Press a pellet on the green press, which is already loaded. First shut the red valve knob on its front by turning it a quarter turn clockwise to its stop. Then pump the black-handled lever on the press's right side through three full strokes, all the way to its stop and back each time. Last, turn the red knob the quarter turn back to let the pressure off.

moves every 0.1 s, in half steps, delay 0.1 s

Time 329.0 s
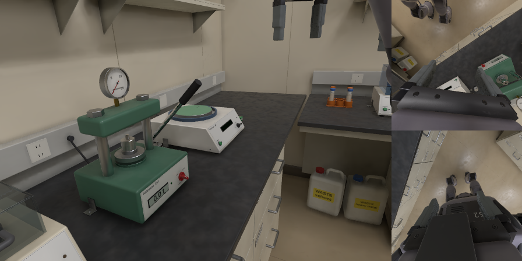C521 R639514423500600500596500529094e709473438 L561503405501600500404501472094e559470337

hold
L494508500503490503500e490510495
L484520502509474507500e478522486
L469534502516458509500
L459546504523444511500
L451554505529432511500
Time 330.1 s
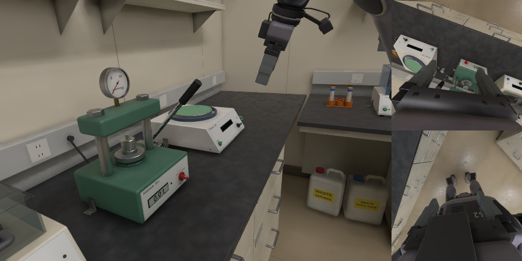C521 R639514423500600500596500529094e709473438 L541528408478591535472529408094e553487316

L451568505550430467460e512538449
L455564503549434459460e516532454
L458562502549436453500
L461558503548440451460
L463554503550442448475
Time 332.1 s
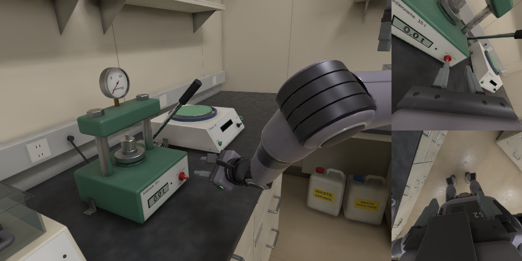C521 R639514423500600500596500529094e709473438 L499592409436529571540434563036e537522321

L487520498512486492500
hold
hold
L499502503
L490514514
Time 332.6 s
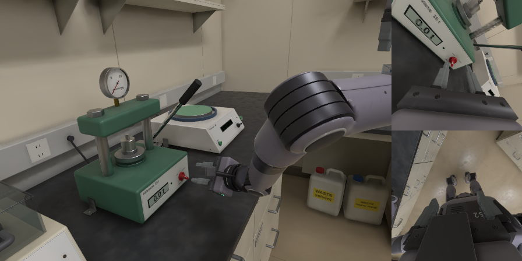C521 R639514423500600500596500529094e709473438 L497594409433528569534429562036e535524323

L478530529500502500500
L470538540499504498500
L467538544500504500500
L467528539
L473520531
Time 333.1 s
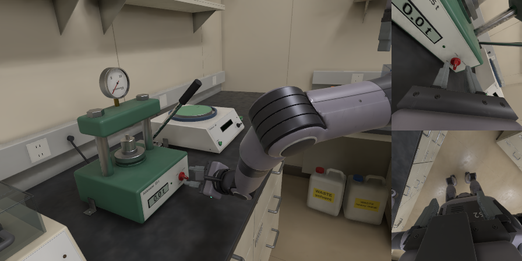C521 R639514423500600500596500529094e709473438 L490603419435528570535429561036e531531334

L481510519
L489506512499500498464
hold
hold
L500500500
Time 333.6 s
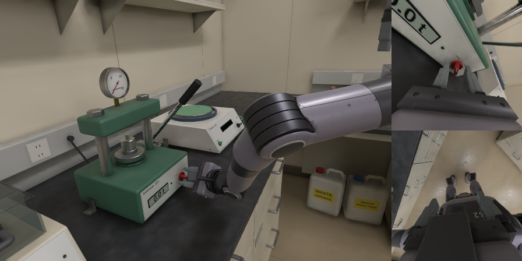C521 R639514423500600500596500529094e709473438 L487605422435529570535429561031e531533337

hold
hold
L500498500499502503500
L501498502488502508500
L500498500475500513500
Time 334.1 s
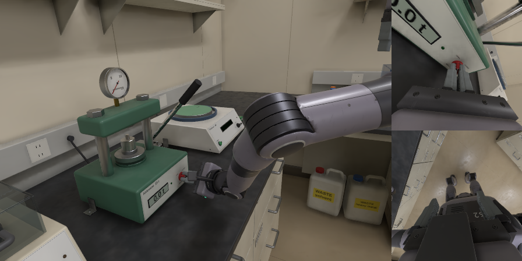C521 R639514423500600500596500529094e709473438 L487605422434530569537433564009e531532337

L501500502464500519500
L500500500456500524500
L501500502449500529500
L502500499445500530500
L502500499444500533500
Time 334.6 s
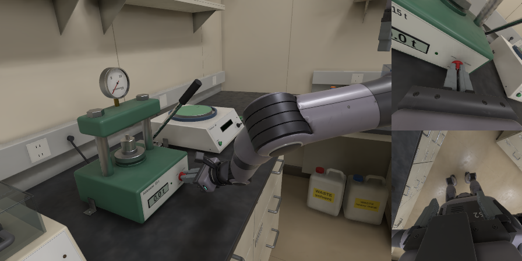C521 R639514423500600500596500529094e709473438 L487605422426540554548475584009e530533339

L502500499442502533500
L502500499444502533500
L502500499444502533500
L502500499444500533500e497516546
L502500499444500533500
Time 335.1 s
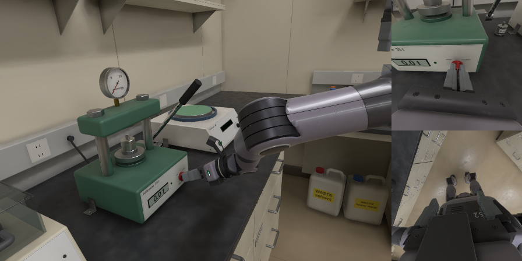C521 R639514423500600500596500529094e709473438 L487605422414539532546535581009e529536348

L502500499449502529500
L502500499454502527500
L502500499467502520500
L502500499478502514500
L502500499486502509500
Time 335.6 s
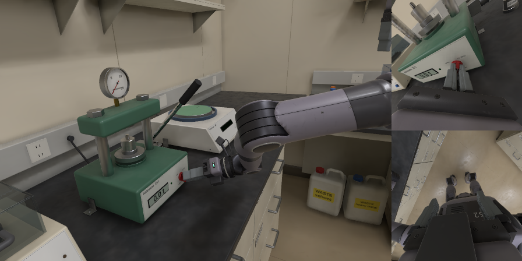C521 R639514423500600500596500529094e709473438 L487605422406529520535571561009e530540357

L502500499493502505527
L502500499491502505500
hold
hold
hold
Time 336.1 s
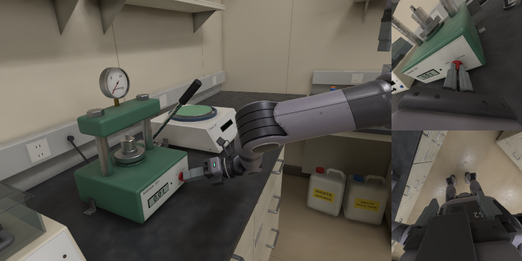C521 R639514423500600500596500529094e709473438 L487605422406529519534572560030e530540358

L500500500495502504500
hold
hold
hold
L516494498
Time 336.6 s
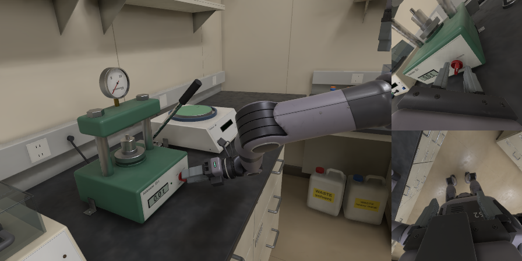C521 R639514423500600500596500529094e709473438 L487605422406527519533574558036e530541358

L537486496
L558470496502500499500e497486492
L573456502505500496526e497484492
L580440510512498487500e497478491
L577426519520494478500e495474487
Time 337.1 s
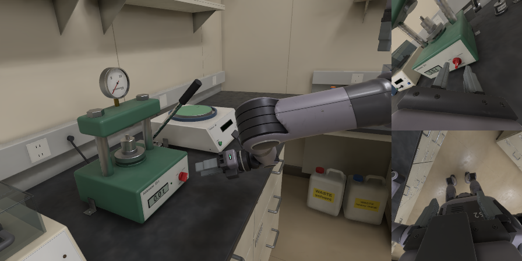C521 R639514423500600500596500529094e709473438 L503595422407531520537570562036e529537356

L565414528527494469500
L550410533532494463500
L532410537535492462500
L519412542537492459500
L503410545537492459500
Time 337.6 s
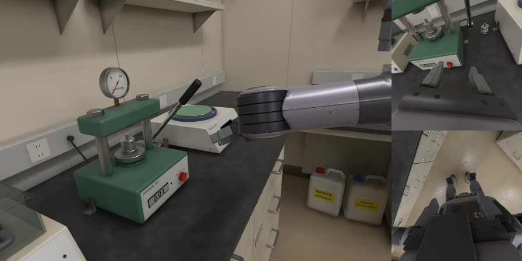C521 R639514423500600500596500529094e709473438 L515571431420553527550535580062e529530351

L488408549535492462500
L467410552531494468500
L450414556525496474500
L438430552514498486500
L436448546507500495500
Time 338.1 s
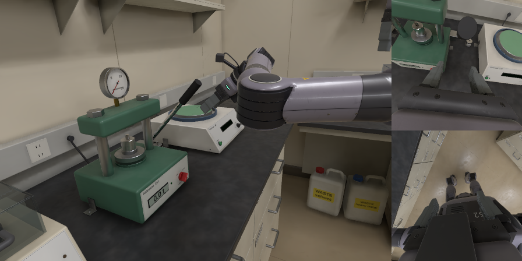C521 R639514423500600500596500529094e709473438 L505548445434565537550501587062e529526353

L441468536
L449482529
L464492519
L479498512
L489500504
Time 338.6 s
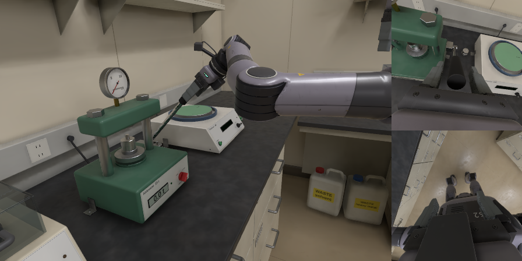C521 R639514423500600500596500529094e709473438 L494543452435565538550500587062e529525360

L496500501
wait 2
L500502500500500500460
L500502500500500500460
L500500500500500500460
hold
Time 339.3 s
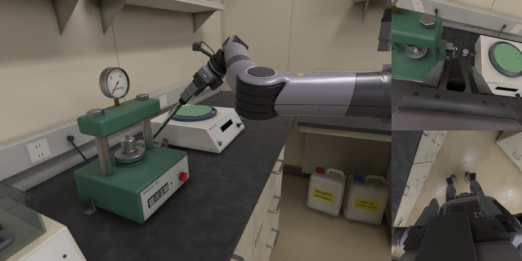C521 R639514423500600500596500529094e709473438 L493543452434565538550500587062e529525360

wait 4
L500500500500500500460
L503500503500500500469
L503500503500500500500
hold
L510510499501500504500
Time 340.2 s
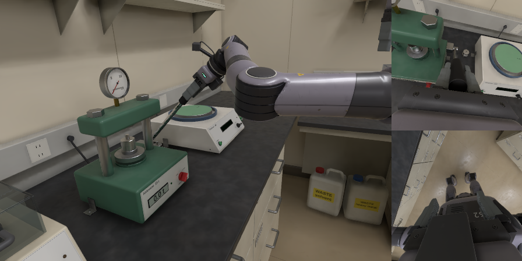C521 R639514423500600500596500529094e709473438 L493543452434565538550500587031e529525360

L524526489507500513500
L536548481510500522500
L544566474514500529500
L548580473516500533500
L544588474516498534500
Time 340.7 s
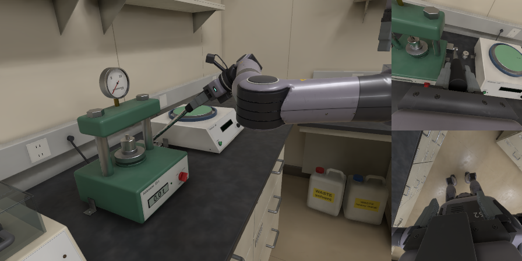C521 R639514423500600500596500529094e709473438 L501554447424548544550500587031e529529351

L539590478516498534500
L533594480517498536500e501532527
L526594484516500534500e503534544
L519590489514500533500e507548550
L512574492512500528500e510548545
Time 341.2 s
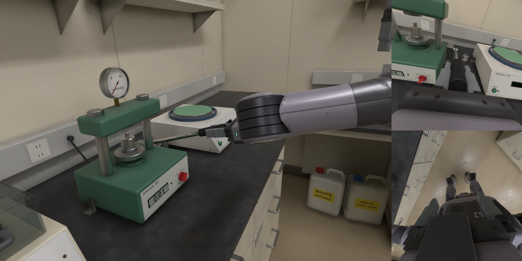C521 R639514423500600500596500529094e709473438 L511578442414514549550499587031e529538357

L507554495507500519500
L501520497500500506500
L496480501493500492500
L489446504486498479500
L479420507483498470500
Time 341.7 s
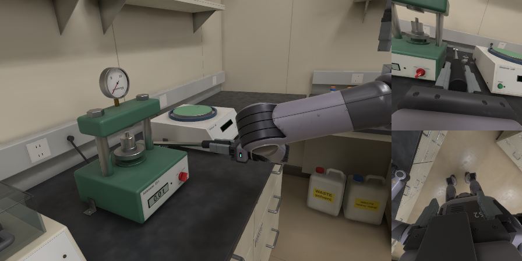C521 R639514423500600500596500529094e709473438 L512583442414509550550500587031e529539357

L472410512482500466500
L467410516482500466500
L461414520482500466500
L456416524483500464500
L452422526484500466500
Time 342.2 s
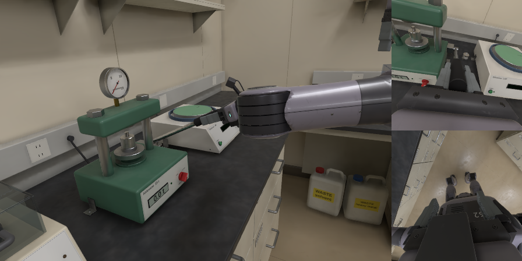C521 R640514423500600500596500529094e709473438 L503558446421543545550501587030e529529351

L452432526484500467500
L457446524488500472500
L464462519491500482500e503478533
L486490507498500494500
L514524493506500511500
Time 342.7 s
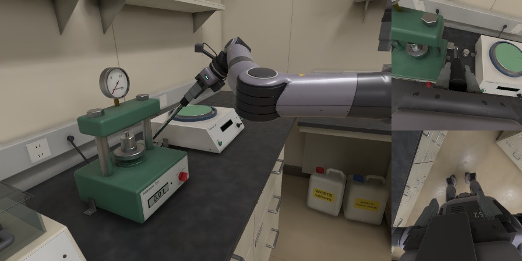C521 R639514423500600500596500529094e709473438 L493543451434566537550501587030e529524359

L536554481513500525500
L546572473517500530500
L546584473518500532500
L542590475516500534500
L537596478517498536500
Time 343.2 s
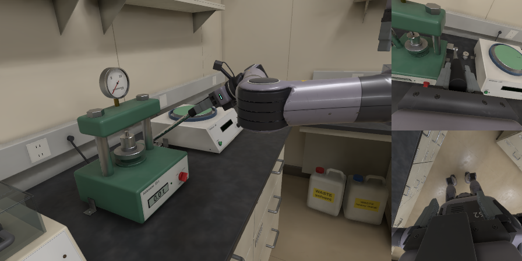C521 R639514423500600500596500529094e709473438 L504558446421542545550500587030e529530350

L531598480517498536500
L524598485516500534500
L518594490516500533500
L511578494514500527500
L503558497509500518500
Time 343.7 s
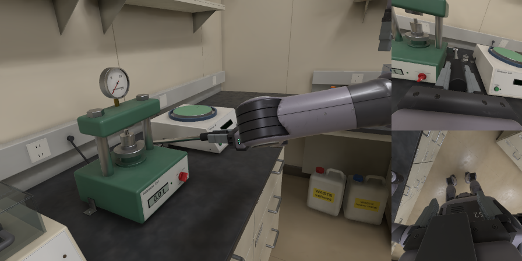C521 R640514423500600500596500529094e709473438 L512582441414509550550500587030e530541359

L498520501502500506500e503508514
L492480503495500491500e494474489
L485448505488500479500e491456469
L478422510483500470500e491450452
L469412515482500466500
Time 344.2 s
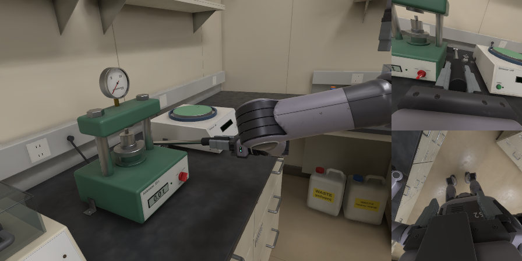C521 R640514423500600500596500529094e709473438 L511578442414515549550500587030e529535355

L464412517482500466500
L459414521484500466500
L452418526483500464500
L450424526483500464500
L449434529484500467500
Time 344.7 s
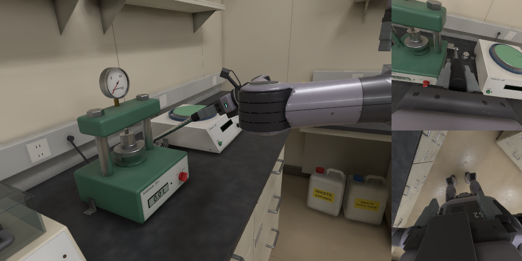C521 R640514423500600500596500529094e709473438 L501553447424550543550501587030e529527353

L454448525489500474500
L464466519491500482500
L486494507498500494500
L513526493506500511500
L534556482512500523500
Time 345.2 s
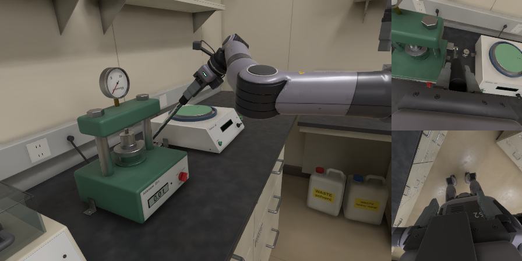C521 R639514423500600500596500529094e709473438 L493543451434565537550501587030e529524359

L544576476517500530500
L544588474518498532500
L540594475516498534500
L535598479516498534500
L527600482516500534500
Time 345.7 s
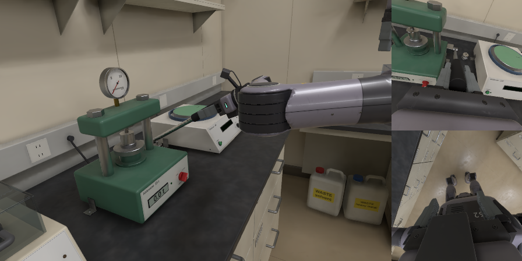C521 R640514423500600500596500529094e709473438 L506563444419535547550500587030e529532351

L522598486516500534500e503536544
L516596490516500533500e506544553
L507578495512500528500
L501558497509500518500
L494522502502500506500
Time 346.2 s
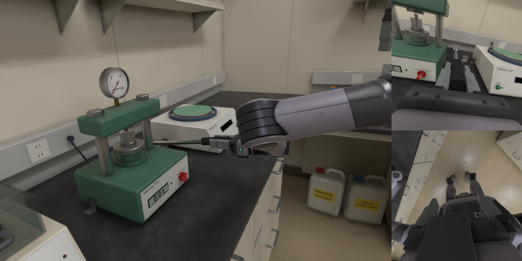C521 R640514423500600500596500529094e709473438 L513585441414505550550500587030e530542361

L491482503495500491500
L481448507488498479500
L474422511483498470500
L467412516482500466500
L462414520481500464500
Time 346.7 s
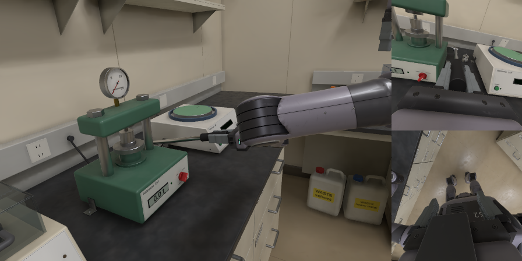C521 R640514423500600500596500529094e709473438 L510573442415522548550501587030e529533352

L455418522483500464500
L450418526483500464500
L447426529484500466500
L447436529484500467500
L454454525489502474500
